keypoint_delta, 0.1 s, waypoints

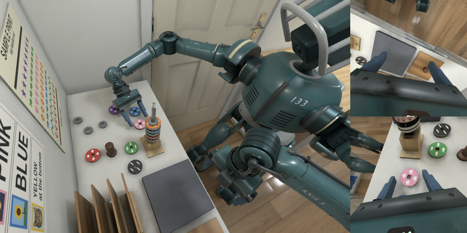R -85 602 454, 52 70 -49, -69 1 -72, 70. L 192 470 152, 0 100 0, 61 0 -79, 110. Base. Camera 637, 10 77 62, 99 -13 0

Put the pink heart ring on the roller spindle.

R505513494 L500500500 B500500500
